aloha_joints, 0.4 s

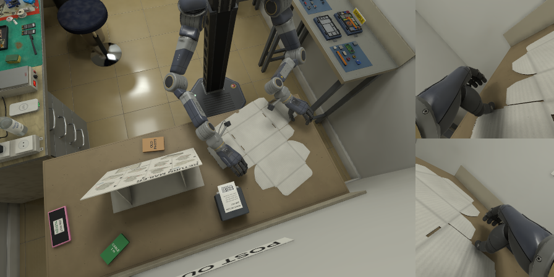R joints 33 58 -58 53 83 -32 -42, 741 -178 31, 43 25 -87, 74 44 50, 55, tips 15 14 125, 21 84 126, 4 84 125, -12 85 122, -28 87 109. L joints 28 45 -75 89 -25 -93 80, 605 211 31, 41 33 -85, -66 -54 -53, 56, tips 16 -13 124, 21 -84 125, 4 -84 125, -12 -85 122, -28 -87 110. Torso joints 529. Base. Camera 898 -409 983, -33 13 -94, 29 96 3
[0.494, 0.785, -1.302, 1.550, -0.443, -1.616, 1.405, 0.58, 0.016, -0.013, 0.124, 0.021, -0.084, 0.125, 0.004, -0.084, 0.125, -0.012, -0.085, 0.122, -0.028, -0.087, 0.110, 0.574, 1.004, -1.006, 0.933, 1.447, -0.562, -0.728, 0.57, 0.015, 0.014, 0.125, 0.021, 0.084, 0.126, 0.004, 0.084, 0.125, -0.012, 0.085, 0.122, -0.028, 0.087, 0.109, 0.529, 0.000, 0.000, 0.000]

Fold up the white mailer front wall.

[0.629, 0.756, -1.402, 1.666, -0.423, -1.497, 1.337, 0.68, 0.015, -0.004, 0.125, 0.021, -0.085, 0.126, 0.004, -0.085, 0.125, -0.012, -0.085, 0.122, -0.027, -0.087, 0.110, 0.844, 0.821, -1.138, 1.378, 0.912, -0.585, -0.184, 0.69, 0.016, 0.003, 0.124, 0.021, 0.084, 0.125, 0.004, 0.084, 0.125, -0.012, 0.085, 0.122, -0.027, 0.087, 0.110, 0.528, 0.000, 0.000, 0.000]
